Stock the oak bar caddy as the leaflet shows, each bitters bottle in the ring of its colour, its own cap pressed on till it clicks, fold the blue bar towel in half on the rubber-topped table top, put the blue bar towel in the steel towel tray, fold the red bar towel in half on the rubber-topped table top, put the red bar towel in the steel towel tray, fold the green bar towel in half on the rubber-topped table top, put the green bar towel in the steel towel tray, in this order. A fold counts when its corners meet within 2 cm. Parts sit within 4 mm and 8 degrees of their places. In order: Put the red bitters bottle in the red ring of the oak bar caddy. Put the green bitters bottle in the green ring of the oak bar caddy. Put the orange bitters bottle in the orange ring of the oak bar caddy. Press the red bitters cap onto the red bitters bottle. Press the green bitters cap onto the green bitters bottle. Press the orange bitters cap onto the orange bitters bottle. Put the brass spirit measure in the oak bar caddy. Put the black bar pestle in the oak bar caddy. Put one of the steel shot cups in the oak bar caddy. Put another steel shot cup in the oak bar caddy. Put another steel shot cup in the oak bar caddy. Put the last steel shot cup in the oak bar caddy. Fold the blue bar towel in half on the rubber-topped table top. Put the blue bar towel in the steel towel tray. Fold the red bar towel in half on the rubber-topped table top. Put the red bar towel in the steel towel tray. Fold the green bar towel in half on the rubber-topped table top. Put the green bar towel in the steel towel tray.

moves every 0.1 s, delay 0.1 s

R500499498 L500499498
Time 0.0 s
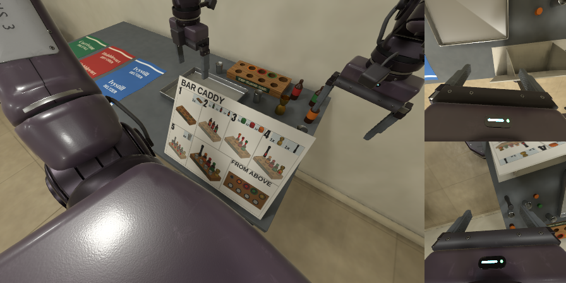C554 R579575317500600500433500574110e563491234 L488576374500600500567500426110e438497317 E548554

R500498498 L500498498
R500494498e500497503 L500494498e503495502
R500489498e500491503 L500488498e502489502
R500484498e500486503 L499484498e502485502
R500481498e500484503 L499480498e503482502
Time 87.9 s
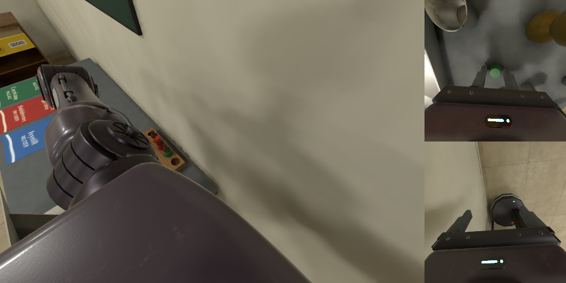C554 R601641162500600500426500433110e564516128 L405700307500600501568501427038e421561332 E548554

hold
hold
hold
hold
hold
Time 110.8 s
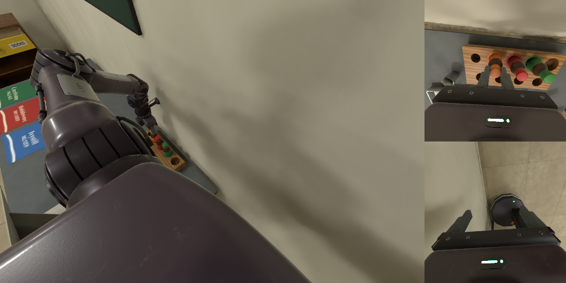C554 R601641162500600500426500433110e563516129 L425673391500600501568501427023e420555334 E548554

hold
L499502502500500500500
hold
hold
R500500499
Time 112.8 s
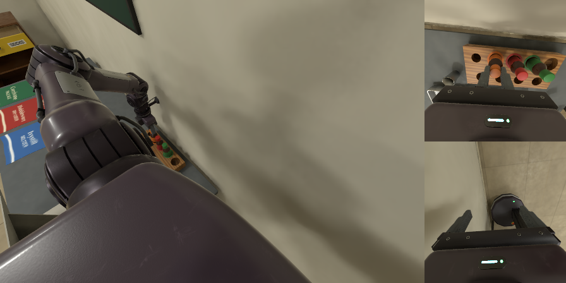C554 R601641162500600500426500433110e564516128 L425672390500600500568500427023e421553332 E548554

hold
L500499499500500499515
hold
hold
hold
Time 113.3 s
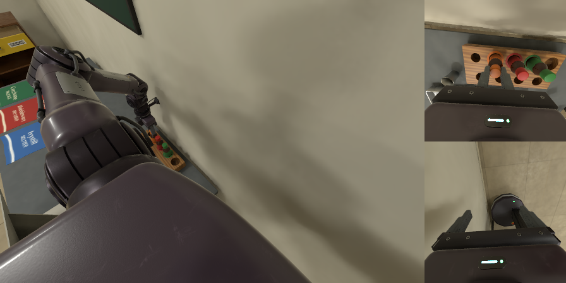C554 R601641162500600500426500433110e564516128 L425673390500600500568500427023e421553333 E548554

hold
hold
hold
L500496499
L500493499
L499487498
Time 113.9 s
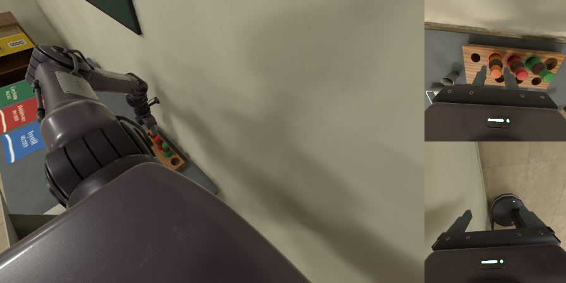C554 R601641162500600500426500433110e564516128 L425672390501600500568499427038e421553333 E548554

L499483498
L500485499
L500491498
L500495498
hold
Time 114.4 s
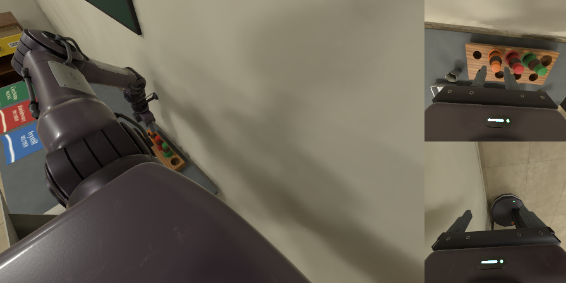C554 R601641162500600500426500433110e564516128 L425666389500600500568500427038e421546333 E548554

hold
hold
L500499497
L499499493
L499498487
L499498481500501500504
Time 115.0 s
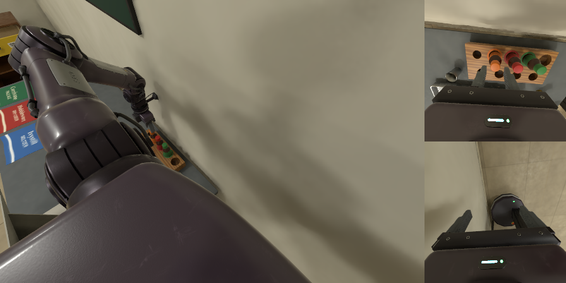C554 R601641162500600500426500433110e564516128 L425666388500600500568500427038e421544332 E548554

L499497475
L499497469500500500507
L499496463
L499497458500500500505
L500498456
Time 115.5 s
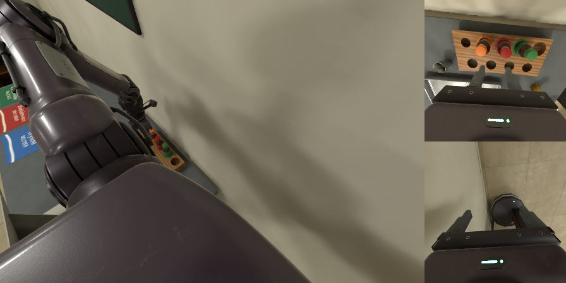C554 R601641162500600500426500433110e564516128 L424665374500600500568500426045e421532330 E548554

L502498454
L504499454500500500500
L506500454
L507501455
L508502455500500500504
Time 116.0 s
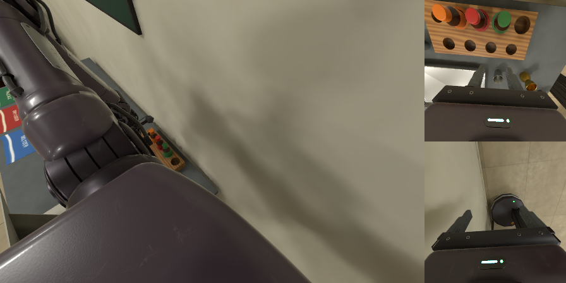C554 R601641162500600500426500433110e564516128 L426664350500600500568500427049e422522326 E548554

L508502455
L508501455500500500505
L508502456
L507504458
L506509464
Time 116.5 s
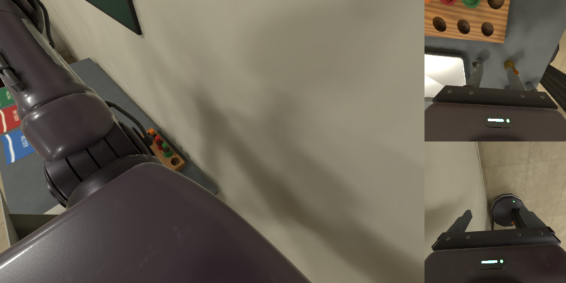C554 R601641162500600500426500433110e564516128 L431665325499600500568501427054e422520326 E548554

L504512471
L502513479
L501513485
L500510490
L500506494
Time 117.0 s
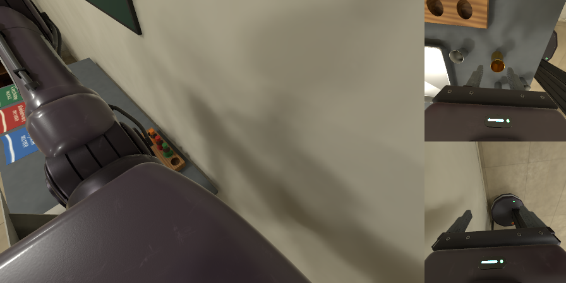C554 R601641162500600500426500433110e564516128 L433671311500600500568500427054e420529328 E548554

hold
hold
hold
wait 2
L499500501
hold
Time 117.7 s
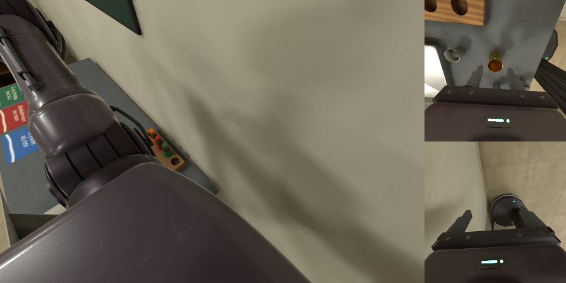C554 R601641162500600500426500433110e564516128 L433673309499600500568500427054e420531329 E548554

hold
hold
L500502499
L500505499
L500508499
L500511499
